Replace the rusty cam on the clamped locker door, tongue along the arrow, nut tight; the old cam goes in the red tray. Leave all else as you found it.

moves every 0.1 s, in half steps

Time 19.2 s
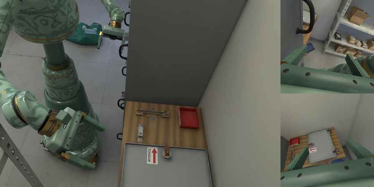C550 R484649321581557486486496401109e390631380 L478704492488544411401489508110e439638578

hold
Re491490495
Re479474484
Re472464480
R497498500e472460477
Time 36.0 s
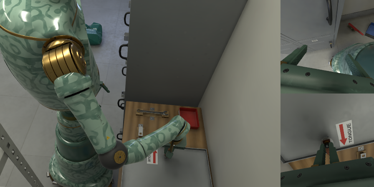C550 R554742365500600501401500511011e494672328 L469802486558581493459521411110e403694488

R499500496499388498500
R499500496499386498500
R499500496499386498500
R499500496499386498500e503496497
R499500496499388498500
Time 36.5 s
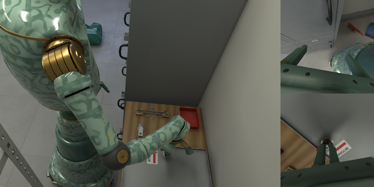C550 R554742365500600500443500418011e496670326 L469802486558581493459521411110e403694488

R499500496500388500500
R500502497500386500500
R500502497500386500500
R500502497500386500500
R500502497500396500500
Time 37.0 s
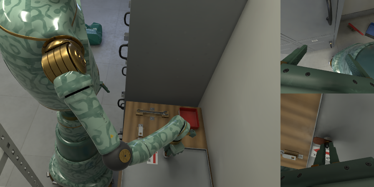C550 R554742365500600500554500416011e497668325 L469802486558581493459521411110e403694488

R499502498500436500500
R499502498500478500500
hold
hold
R499502498500500500510
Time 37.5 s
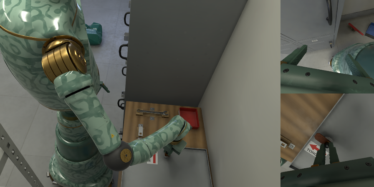C550 R554742365500600500576500435011e498667325 L469802486558581493459521411110e403694488

R499502498500500500508
hold
hold
R501498502502526499500
R501498502500574500500
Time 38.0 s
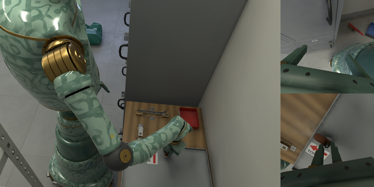C550 R554743365500600500565500424019e497667325 L469802486558581493459521411110e403694488

R500498500500606500500e492510507
R500500500500612500500
R499500498498614501500
R500500500498616501500
R498500501500616500500
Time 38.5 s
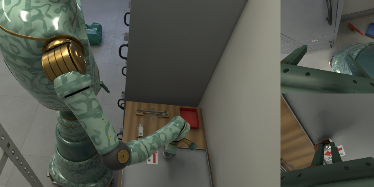C550 R554743365500600500464500407019e496669326 L469802486558581493459521411110e403694487

R500498500500616500500
R500498500500614500500
R500500500498614501500e492514509
R500500500498614501500
R498500501500614500500
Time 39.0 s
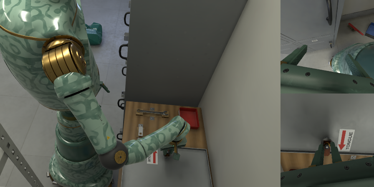C550 R554743365500600500401500489019e494672328 L469802486558581493459521411110e403694487

R500498500500614500500
R500498500500616500500
R500500500498614501500
R501500502498616501500e492516512
R500500500500616500500
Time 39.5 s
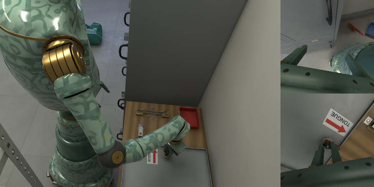C550 R554743365500600500436500576019e492675330 L469802486558581493459521411110e403694488

R498500501500614500500
R500498500500614500500 L500498500
R500498500500614500500
R501500502500614500500
R500500500500616500500e489518520
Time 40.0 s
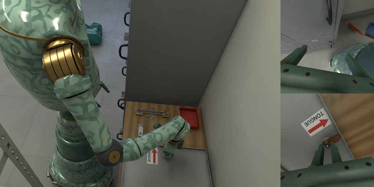C550 R554743365500600500548500588019e490678332 L469802486558581493459521411110e403694488

R500500500500614500500
R500498500500614500500
R500498500500590500480
R500500500500544500500
hold
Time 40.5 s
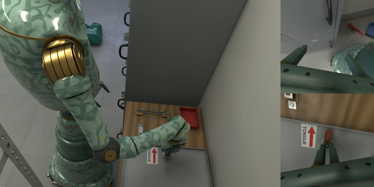C550 R554742365500600500595500533011e488682337 L469802486558581493459521411110e403694488

hold
R500500500500472500500
R500500500500426500500
R498500501500396500500
R498500501500388500500
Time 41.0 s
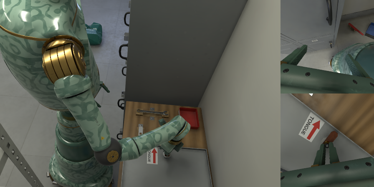C550 R554742365500600500570500572011e489680334 L469802486558581493459521411110e403694488

R497500500500384500500
R497500500500384500500
R497500500500386500500
R496502498500386500500
R496502498500386500500
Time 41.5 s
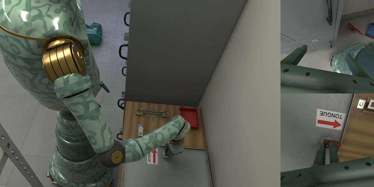C550 R555742365500600501458500591011e492675330 L469802486558581493459521411110e403694488

R497502497500384500500
R497502497498384501500e505492493
R496502495497386500500
R496502495499386498500
R498502494500386500500
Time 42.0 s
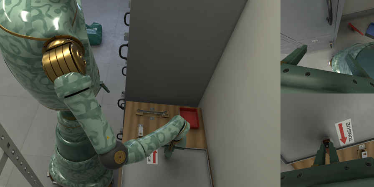C550 R554742365500600501400500505011e494672328 L469802486558581493459521411110e403694488

R498502494500384500500
R499502496499384498500
R499502496499386498500
R499502496499384498500e503496497
R499502496499386498500
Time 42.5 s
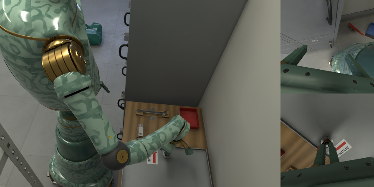C550 R554742365500600501450500414011e496670326 L469802486558581493459521411110e403694488

R499502496499386498500
R499502496499384498500
R500502497500386500500
R500502497500386500500
R500502497500384500500
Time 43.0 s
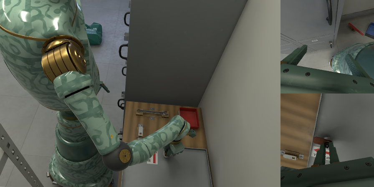C550 R554742365500600500553500415011e497668325 L469802486558581493459521411110e403694488

R500502497500410500500
R499502498500458500500
R499502498500490500500
hold
hold
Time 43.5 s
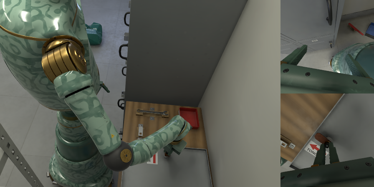C550 R554742365500600500576500435011e498667325 L469802486558581493459521411110e403694488

R499502498500500500510
R499502498500500500508
hold
hold
R501498502500528500500
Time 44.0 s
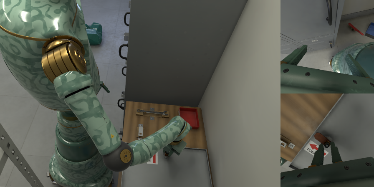C550 R554742365500600500576500435019e498667325 L469802486558581493459521411110e403694488

R501498502500574500500e494510505
R500500500500604500500
R500500500499612498500
R500500500497614500500
R500500500500614500500
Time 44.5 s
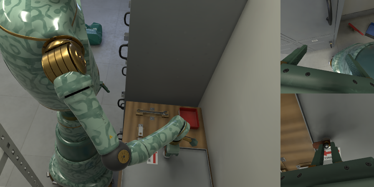C550 R554742365500600500486500401019e496669326 L469802486558581493459521411110e403694488

R498500501500616500500
R498498501500616500500
R500498500500616500500e491512508
R500500500500616500500
R500500500500616500500
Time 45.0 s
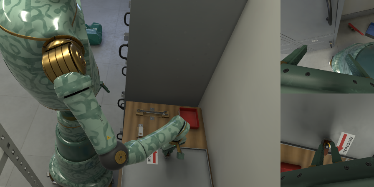C550 R554742365501600500405501468019e494671327 L469802486558581493459521411110e403694488

R500500500498614501500
R500500500500614500500
R500498500500616500500
R500498500501614502500
R500500500500614500500e491516511
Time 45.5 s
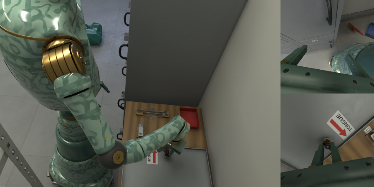C550 R554742365500600500428500569019e493673329 L469802486558581493459521411110e403694488

R498500501500614500500
R500498500500614500500
R500500500500614500500
R500500500500614500500
R501498502500616500500
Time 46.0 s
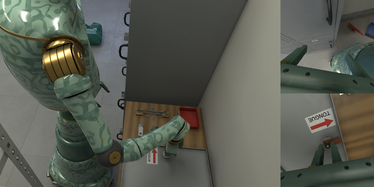C550 R554742365501600500528500596019e491677331 L469802486558581493459521411110e403694488

R501498502500616500500
R500500500501616502500e489518520
R500500500501614502500
R500500500500588500480
R498500501499542498500
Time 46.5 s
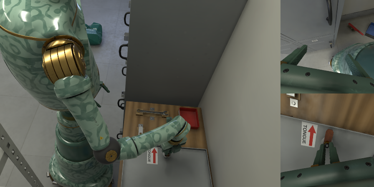C550 R554742365500600500594500534011e488681336 L469802486558581493459521411110e403694488

R498500501
R498500501500500500500
R498500501500474500500
R498500501500428500500
R498500501500394500500
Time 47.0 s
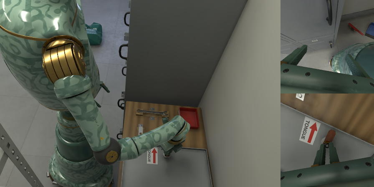C550 R554742365501600500577499564011e488680335 L469802486558581493459521411110e403694488

R498500501500386500500
R497500500498384501500
R497500500498384501500
R496500498498384501500
R496500498500384500500
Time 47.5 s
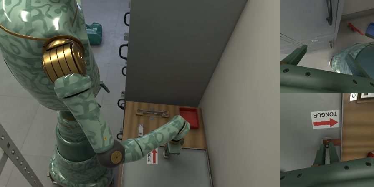C550 R555742365501600500479500598011e491676331 L469802486558581493459521411110e403694488

R496500498500382500500
R497500497498384501500e505492493
R496500495498384501500
R496500495498382501500
R496500495498384501500
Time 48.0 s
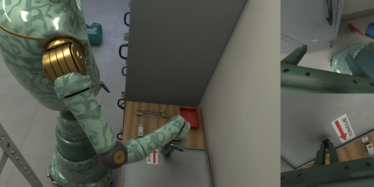C550 R554742365500600501407500537011e493673328 L469802486558581493459521411110e403694488

R498500494499386498500
R498500494499384498500
R498500494499384498500
R499500496499382498500
R500500494499382498500e503496497
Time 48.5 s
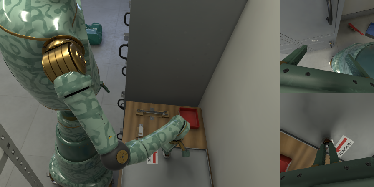C550 R554742365500600501432501427011e495670326 L469802486558581493459521411110e403694488

R500500494499384498500
R500500494499384498500
R500500494499384498500
R500500497500384500500
R500500497500384500500
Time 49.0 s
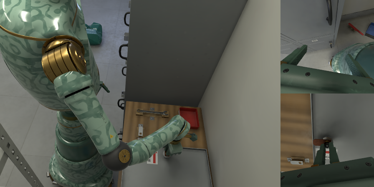C550 R554742365500600500534500406011e497668325 L469802486558581493459521411110e403694488

R500502497502384499500
R500502497500412500500
R499502498500458500500
hold
hold
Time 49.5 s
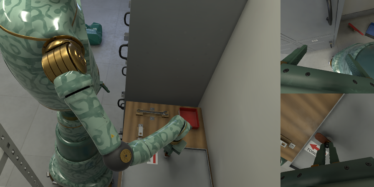C550 R554742365500600500576500435011e498667325 L469802486558581493459521411110e403694488

R500502500500500500510
R500502500500500500508
R500500500500510500500
R500498500500550500500
R500498500500592500500
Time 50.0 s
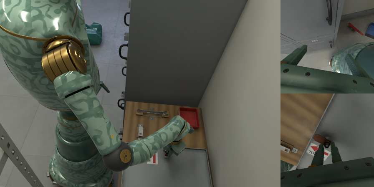C550 R554742365500600500557500418019e497667325 L469802486558581493459521411110e403694488

R500498500500612500500e491512505
R500500500500616500500
R500500500498616501500
R500500500498614501500
R498500501500614500500
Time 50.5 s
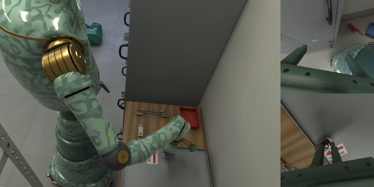C550 R554742365500600500454500411019e496669326 L469802486558581493459521411110e403694488

R500498500499616498500
R500498500498614501500
R500500500500614500500e492512509
R500500500500614500500
R498500501500616500500
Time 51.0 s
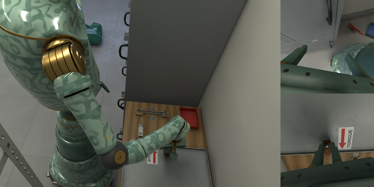C550 R554742365500600500400500500019e494672327 L469802486558581493459521411110e403693488

R500498500500616500500
R500498500498614501500
R500500500498614501500
R500500500500616500500
R500500500500616500500e489516509
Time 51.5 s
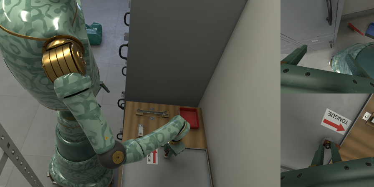C550 R554742365500600500454500589019e493674329 L469802486558581493459521411110e403694488

R500498500500614500500
R498500501500614500500
R500500500500616500500
R500500500500616500500
R501498502500614500500e489516518
